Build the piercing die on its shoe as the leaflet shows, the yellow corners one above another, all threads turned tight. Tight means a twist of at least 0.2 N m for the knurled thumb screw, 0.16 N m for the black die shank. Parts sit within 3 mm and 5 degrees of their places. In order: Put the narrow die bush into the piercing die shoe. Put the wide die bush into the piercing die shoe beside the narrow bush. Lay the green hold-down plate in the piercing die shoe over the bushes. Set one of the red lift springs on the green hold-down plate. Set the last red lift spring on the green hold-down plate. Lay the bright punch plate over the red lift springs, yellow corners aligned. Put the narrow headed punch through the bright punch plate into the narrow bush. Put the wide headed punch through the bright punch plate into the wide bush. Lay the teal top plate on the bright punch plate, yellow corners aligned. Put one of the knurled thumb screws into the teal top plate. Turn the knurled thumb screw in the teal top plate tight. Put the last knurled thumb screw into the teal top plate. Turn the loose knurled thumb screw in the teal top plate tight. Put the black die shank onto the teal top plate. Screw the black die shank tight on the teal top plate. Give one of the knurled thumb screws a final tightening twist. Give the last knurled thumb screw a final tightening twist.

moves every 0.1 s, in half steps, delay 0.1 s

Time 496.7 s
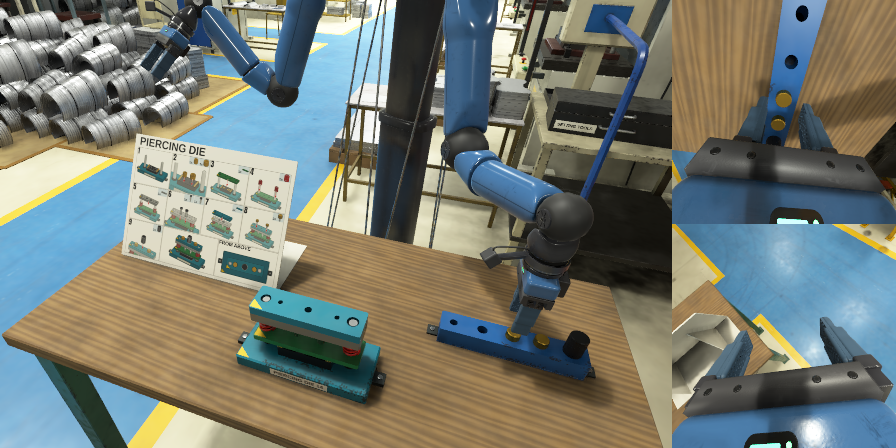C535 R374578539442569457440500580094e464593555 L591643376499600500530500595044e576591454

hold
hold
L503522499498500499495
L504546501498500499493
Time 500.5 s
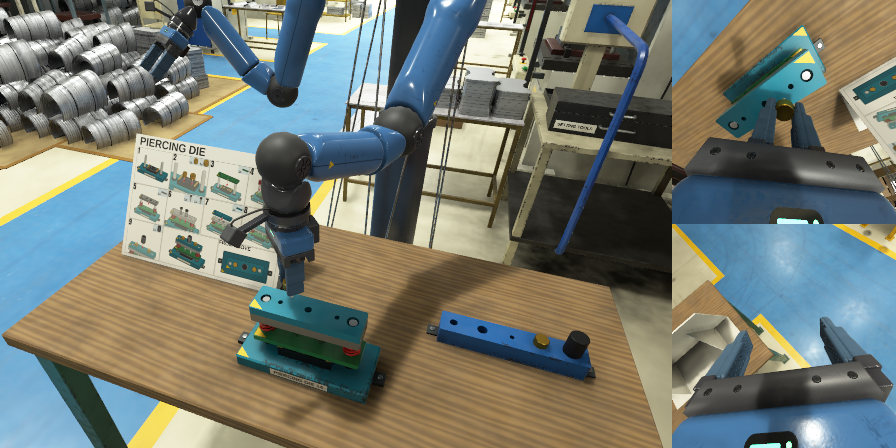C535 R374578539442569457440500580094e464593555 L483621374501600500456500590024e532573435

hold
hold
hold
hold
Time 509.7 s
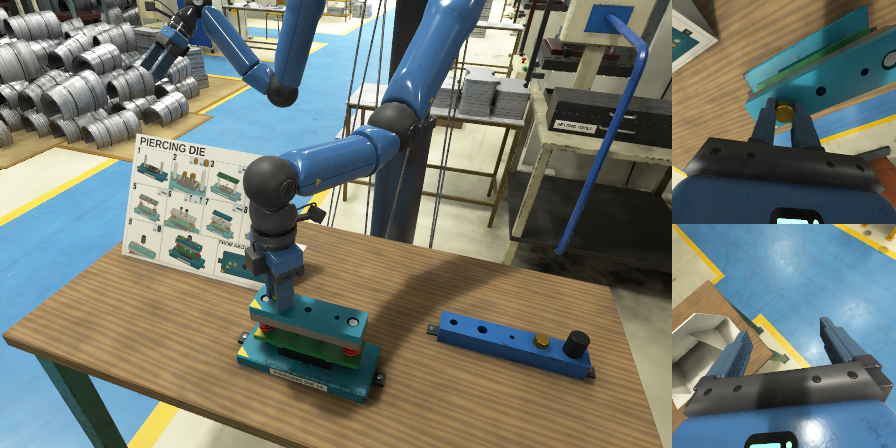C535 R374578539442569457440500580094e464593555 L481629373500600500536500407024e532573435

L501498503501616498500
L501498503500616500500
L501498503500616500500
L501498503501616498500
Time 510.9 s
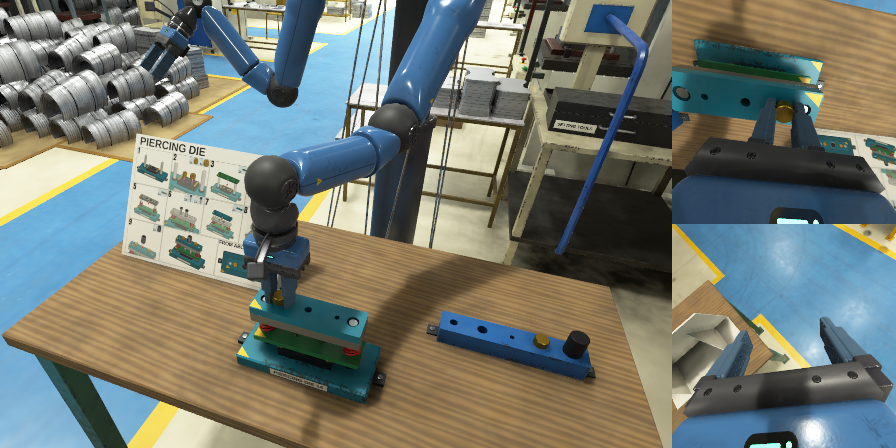C535 R374578539442569457440500580094e464593555 L481629374500600500407500536024e532574436

hold
hold
L502498501500500500511
hold
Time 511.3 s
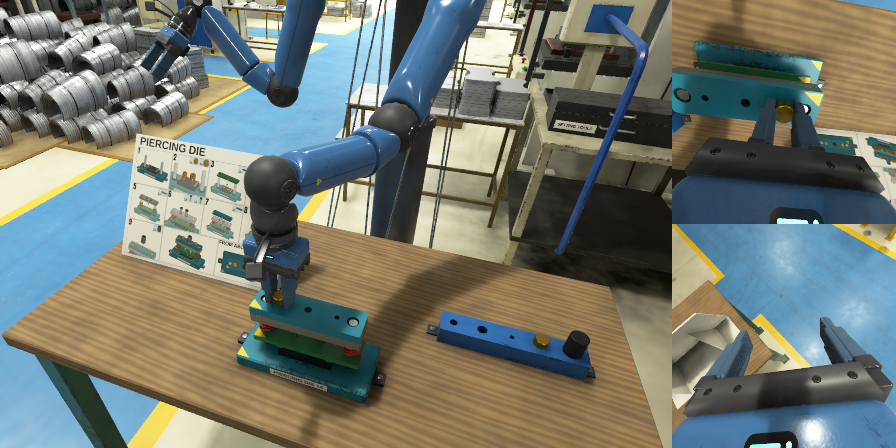C535 R374578539442569457440500580094e464593555 L481629374500600500407500537024e532574436

hold
hold
hold
hold
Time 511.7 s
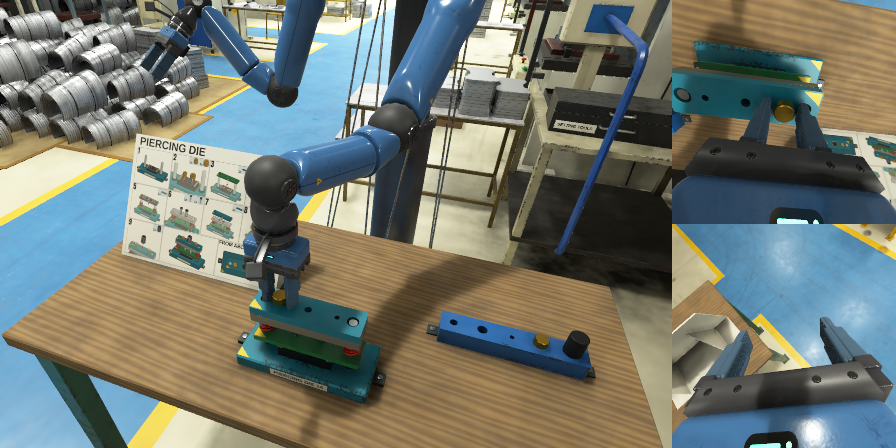C535 R374578539442569457440500580094e464593555 L482629374500600500407500537035e532574435

L500500500500490500500
L498500499500450500500
L497500501500406500500
L499500502500388500500
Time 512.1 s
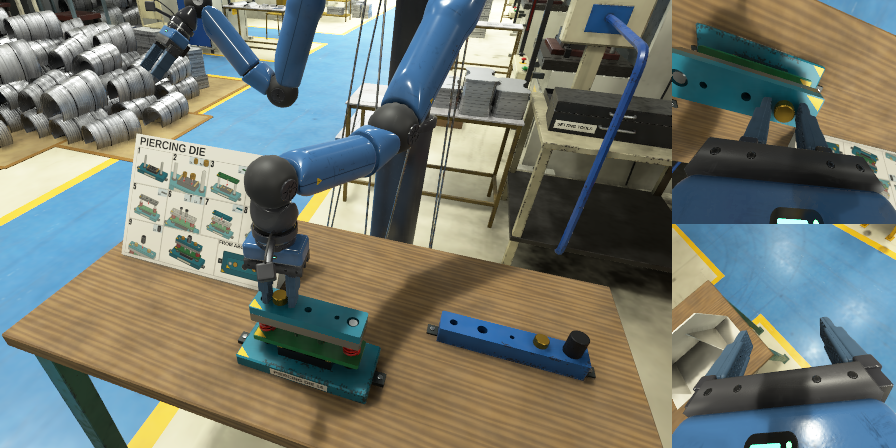C535 R374578539442569457440500580094e464593555 L481629374500600500400500499035e532573435

L500500500500384500500
L500498500500384500500
L500498500500384500500
L500500500500384500500
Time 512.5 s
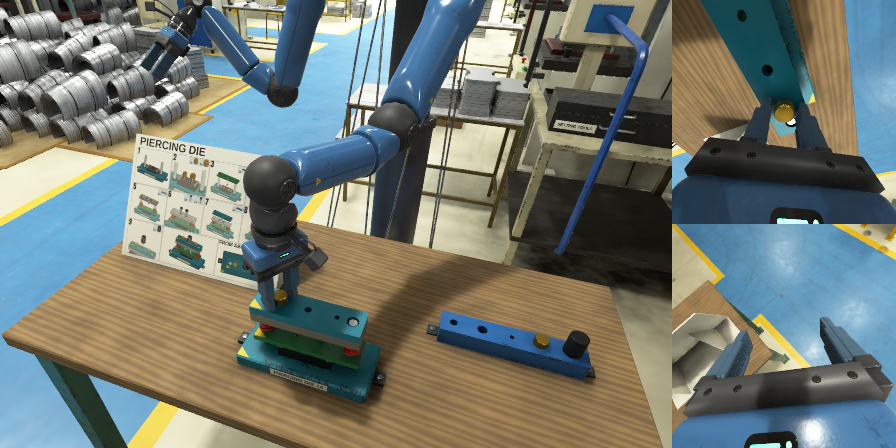C535 R374578539442569457440500580094e464593555 L481629374500600500438500422035e532573435

L499500497500384500500
L499498497498384499500
L500498500498384499500
L502500501500386500500
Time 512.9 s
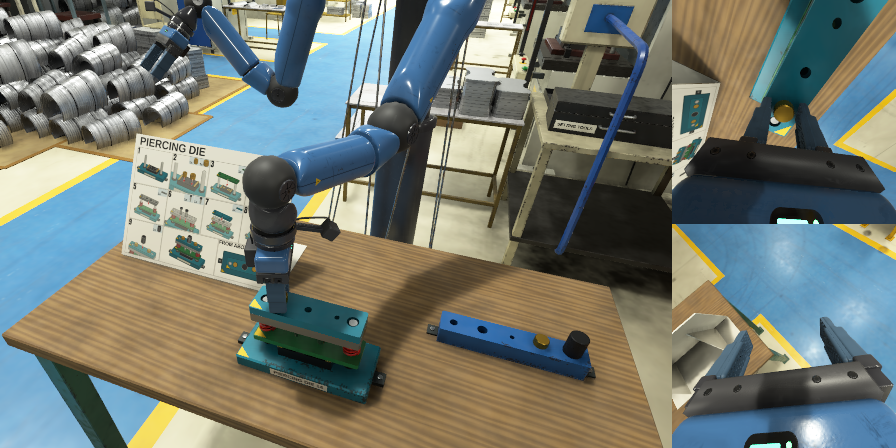C535 R374578539442569457440500580094e464593555 L481629373501600500522499402035e532573435

L503500499500384500500
L501500498500384500500
L500500500500384500500
L500498500500384500500
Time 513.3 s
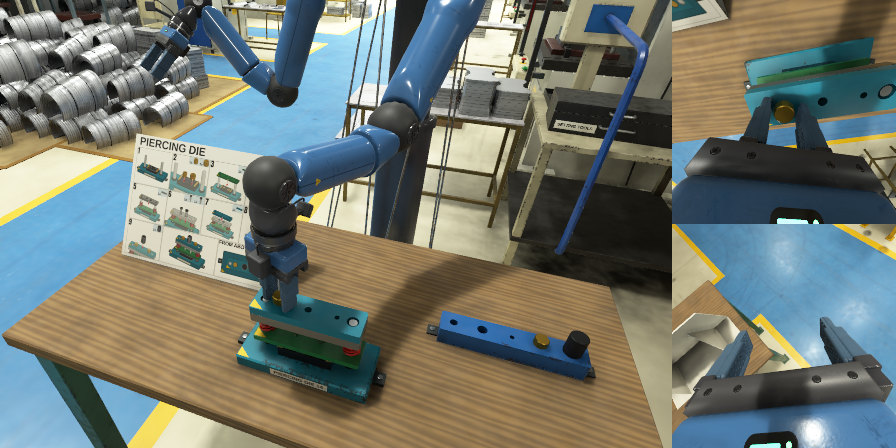C535 R374578539442569457440500580094e464593555 L481629373501600500590500456035e532573435

L502498501500384500500
L503500499500384500500
L503500499500384500500
L502498501498384499500
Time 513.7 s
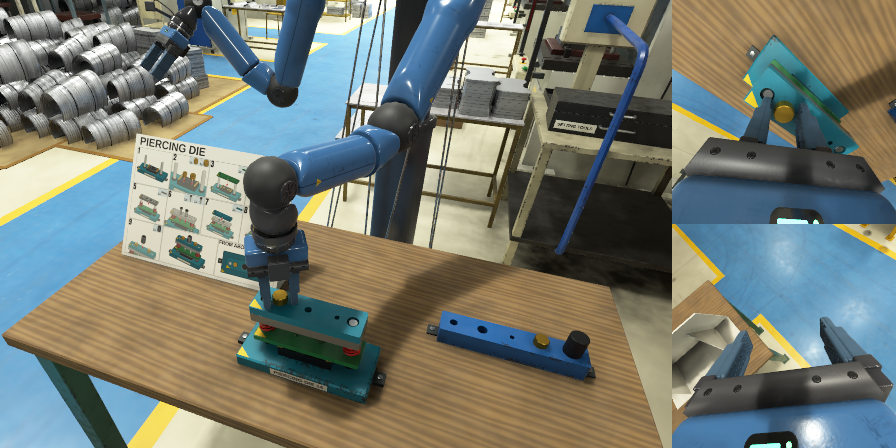C535 R374578539442569457440500580094e464593555 L482629373500600500591499542035e532573435

L502500501498384499500
L500500500500386500500
L500500500500384500500
L501500503498384499500
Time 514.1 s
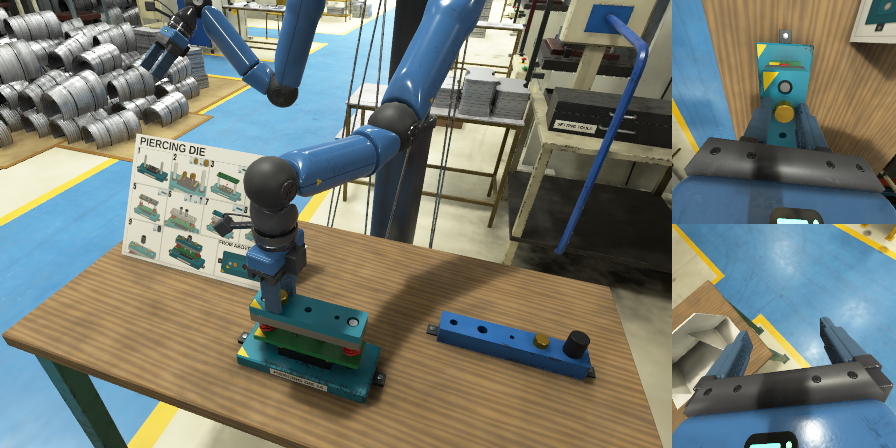C535 R374578539442569457440500580094e464593555 L482629373501600501524499597035e532573435

L501500503498392499465
L500498500499434502500
L500498500499478502500
hold
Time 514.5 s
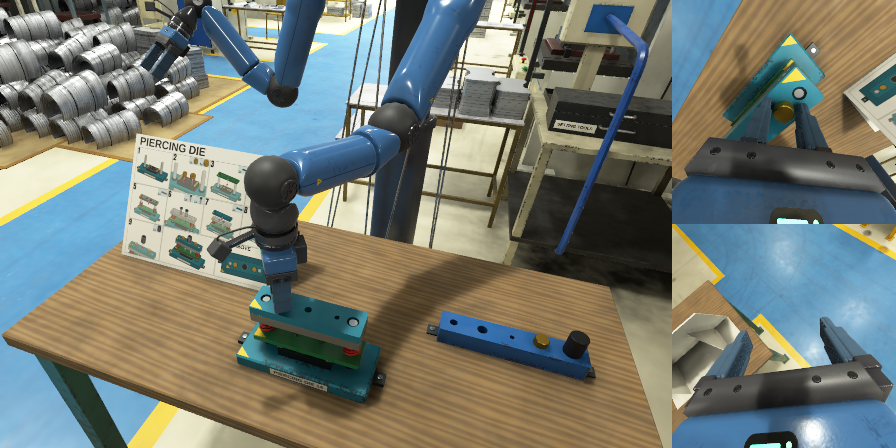C535 R374578539442569457440500580094e464593555 L482629373500600500472500596035e532574435

hold
hold
L500500500500508500500
L500500500500550500500
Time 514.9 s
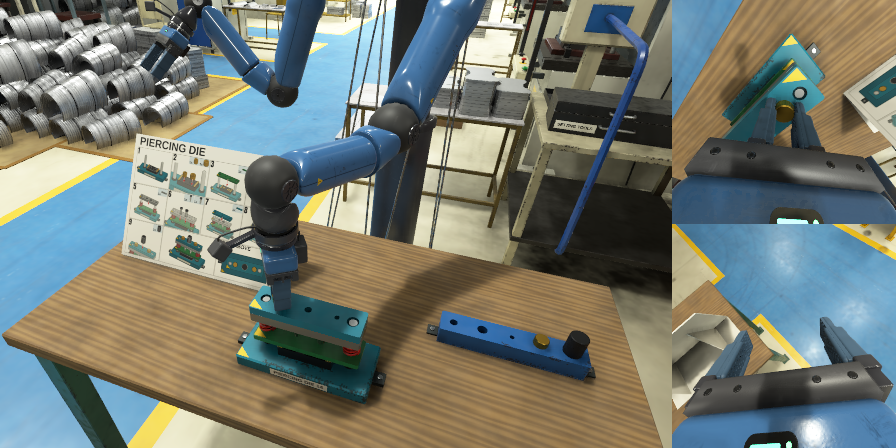C535 R374578539442569457440500580094e464593555 L482629373500600500475500597024e532574435

L500500500500594500500
L500500500500612500500
L500500500501616498500
L500500500501616498500
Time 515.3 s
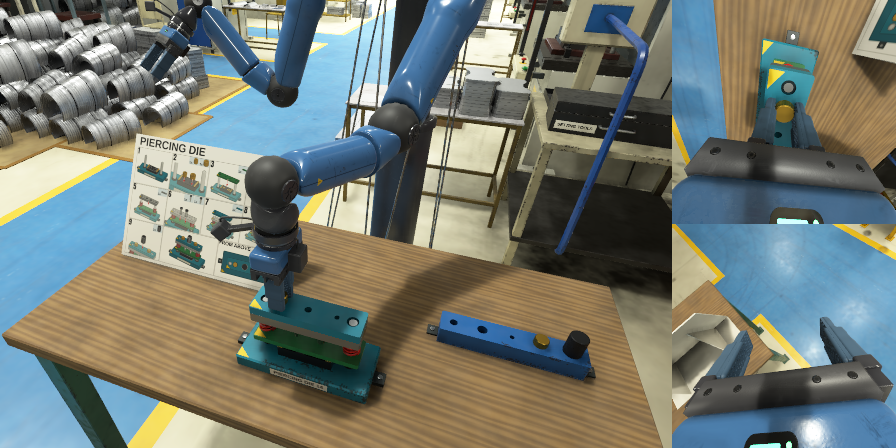C535 R374578539442569457440500580094e464593555 L482629373500600500552500586024e532573435

L500500500502616501500
L500500500503616499500
L499500502501616498500
L499500502500616500500
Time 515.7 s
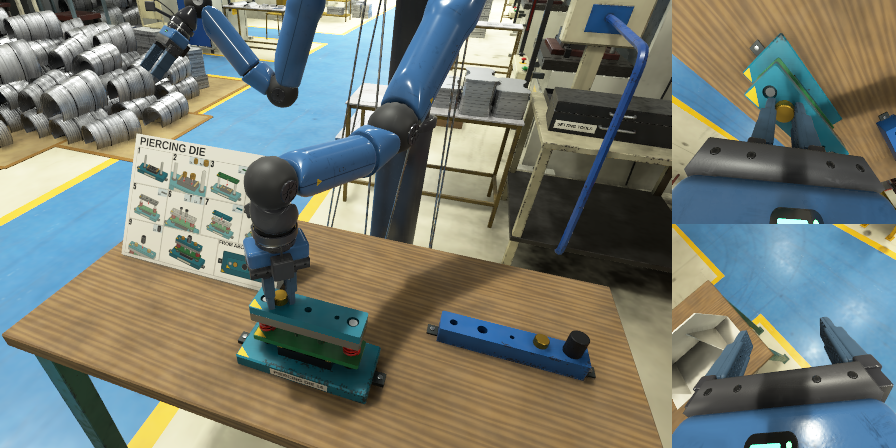C535 R374578539442569457440500580094e464593555 L481629373500600500599500514024e532573435

L499500502501616498500
L499500502501616498500
L499500502500616500500
L499500502500616500500
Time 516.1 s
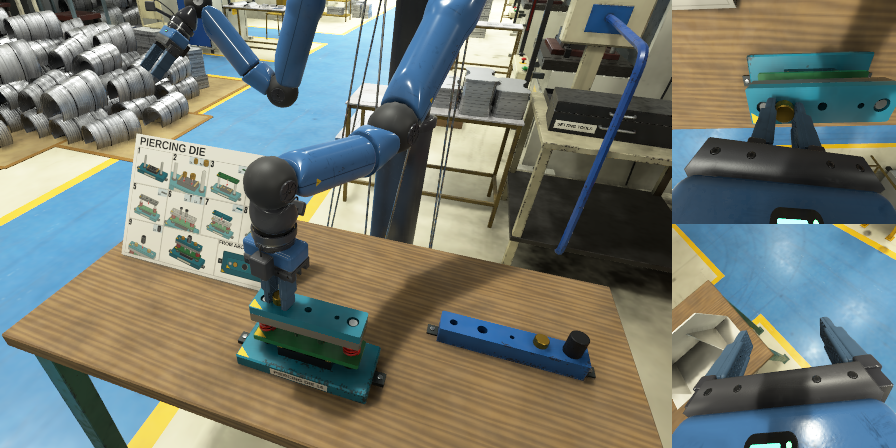C535 R374578539442569457440500580094e464593555 L481629373500600500573500432024e532573435

L499500502501616498500
L501500503501618498500
L501500503500616500500
L501500503500616500500
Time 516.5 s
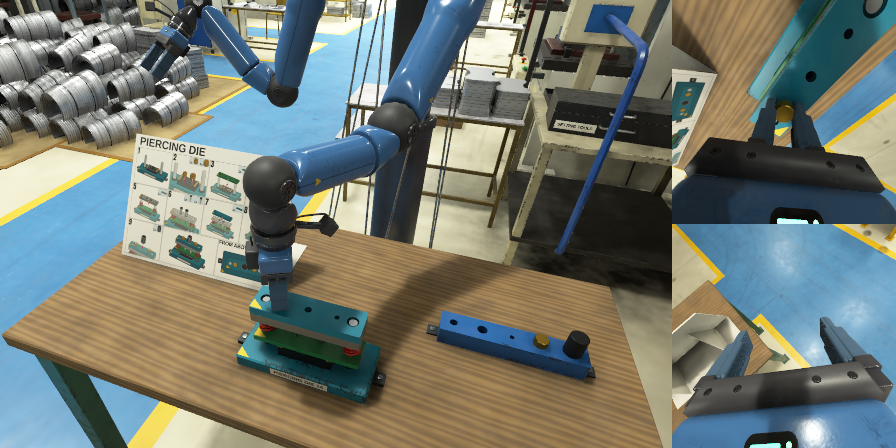C535 R374578539442569457440500580094e464593555 L481629373500600500492500400024e532573435

L501500503501616498500
L502500501501616498500
L502500501503616499500
L502500501503616499500
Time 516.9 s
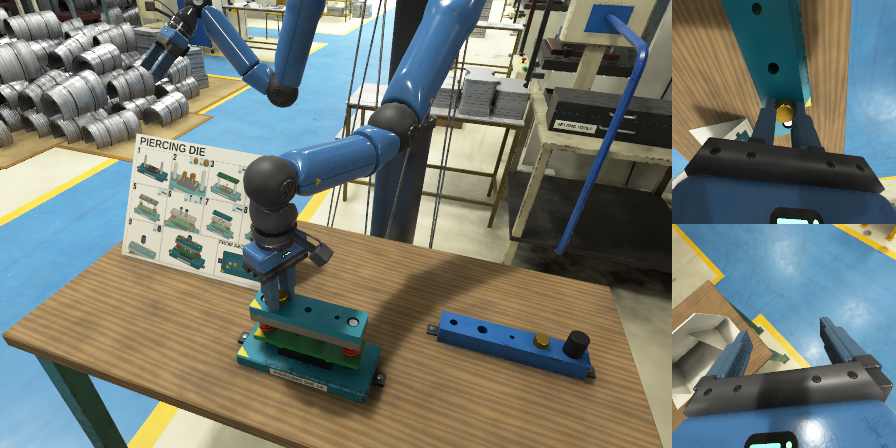C535 R374578539442569457440500580094e464593555 L481629374500600500418500443024e532573435

L502500501501616498500
L502500501500616500500
L502500501501608498510
L500500500501568498500
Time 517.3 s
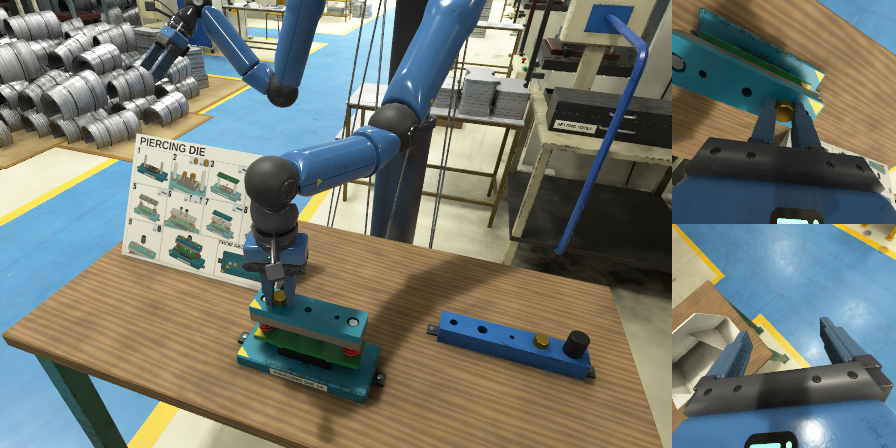C535 R374578539442569457440500580094e464593555 L481629374500600500404500526024e532574435

L500500500500524500500
hold
hold
L500498500
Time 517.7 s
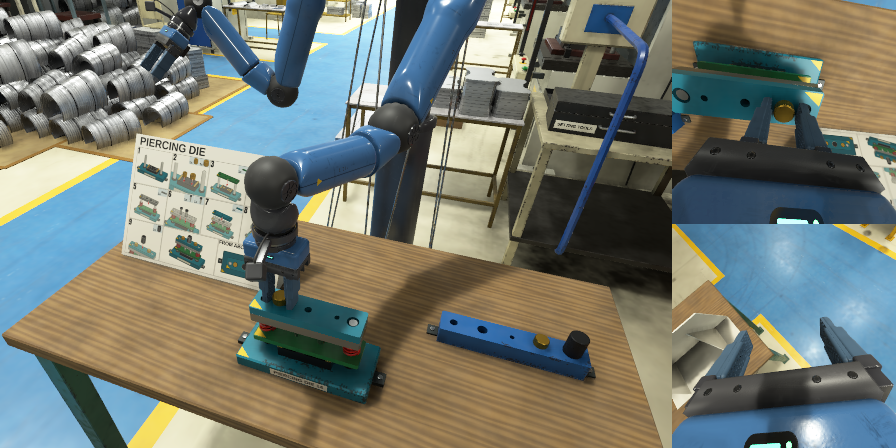C535 R374578539442569457440500580094e464593555 L481629374500600500407500537034e532574435

L500498500500490500500
L500500500500450500500
L500500500500406500500
L500498500500388500500
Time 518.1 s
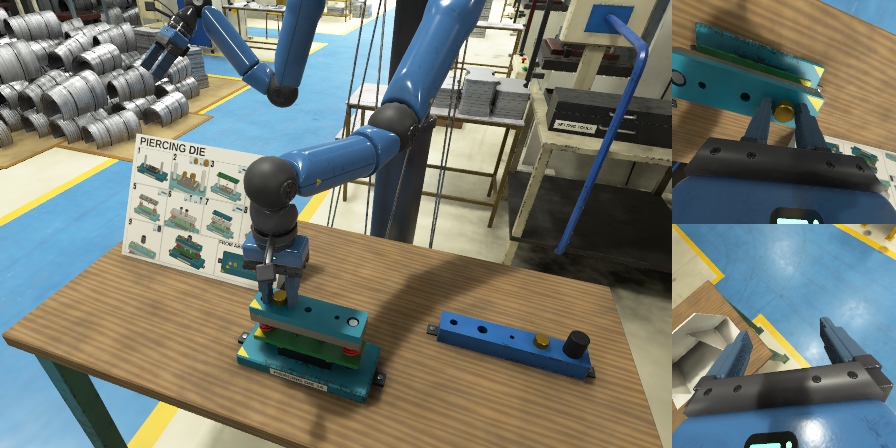C535 R374578539442569457440500580094e464593555 L481629374500600500400500500034e532573435

L500498500500384500500
L500500500500384500500
L498500499500384500500
L498500499498384499500
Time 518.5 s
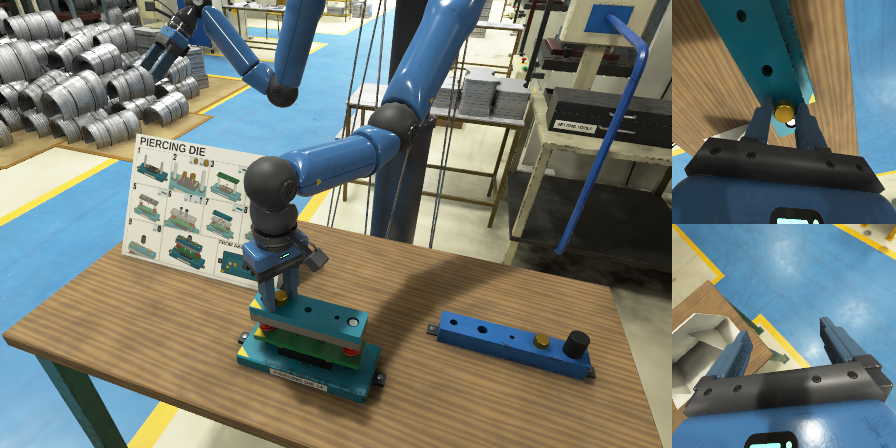C535 R374578539442569457440500580094e464593555 L481629373500600500437500422034e532573435

L500498500498384499500
L500498500500384500500
L500500500500384500500
L501500498500384500500
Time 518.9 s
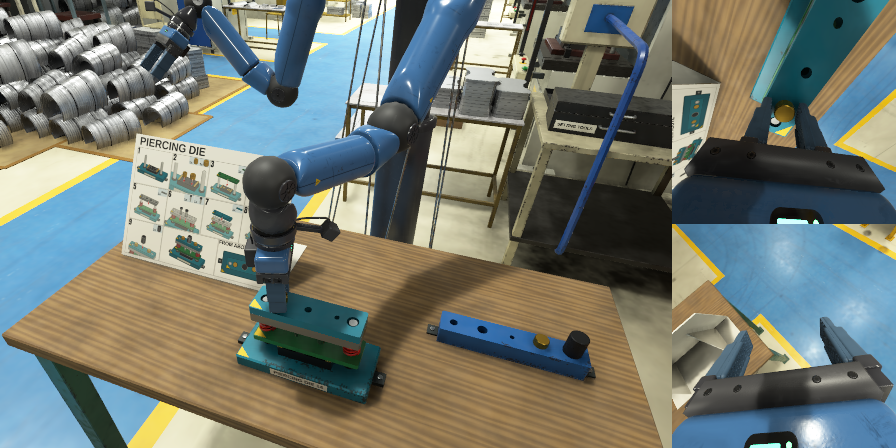C535 R374578539442569457440500580094e464593555 L481629373500600500522500402034e532573435

L503500499500384500500
L503500499500384500500
L500500500500384500500
L500498500500384500500
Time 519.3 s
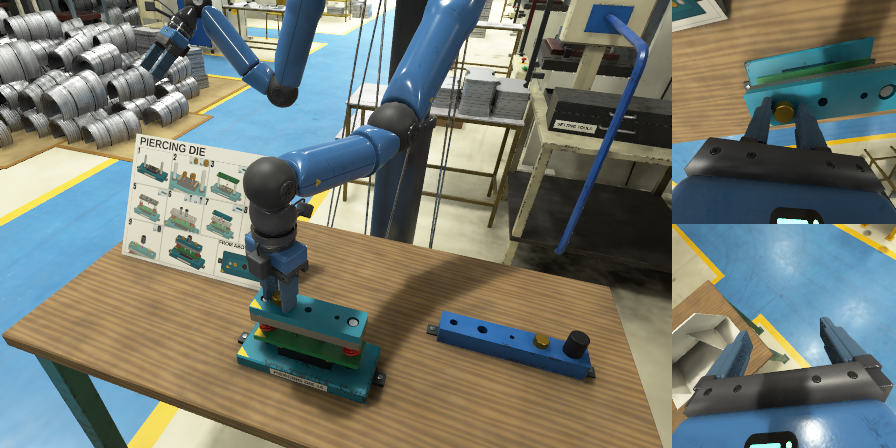C535 R374578539442569457440500580094e464593555 L481629373500600500590500456034e532573435

L502498501500384500500
L503500499500384500500
L503500499498384499500
L502500501498384499500
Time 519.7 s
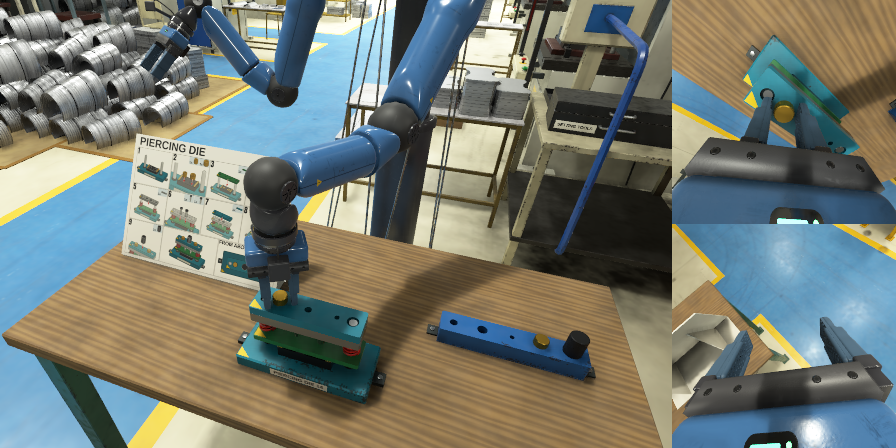C535 R374578539442569457440500580094e464593555 L482629373501600500591499542034e532573435

L501500503500384500500
L500498500500384500500
L500498500500394500500
L500500500500434500500
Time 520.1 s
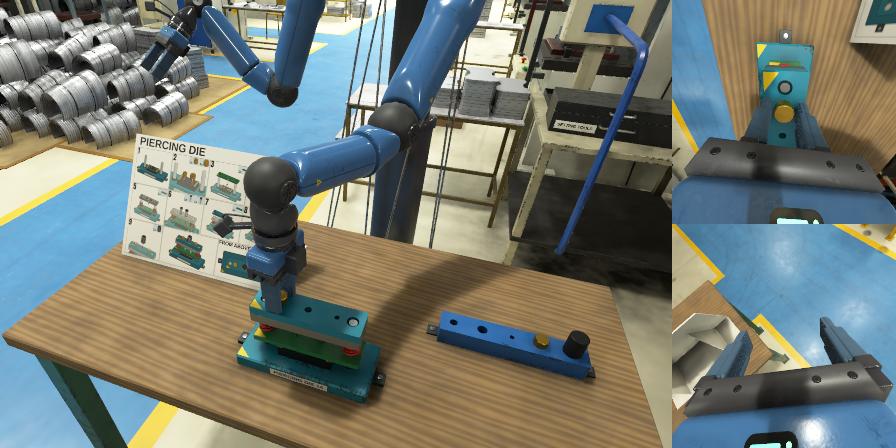C535 R374578539442569457440500580094e464593555 L482629373501600501527499596034e532573435

hold
hold
hold
L502500501498500499465
hold
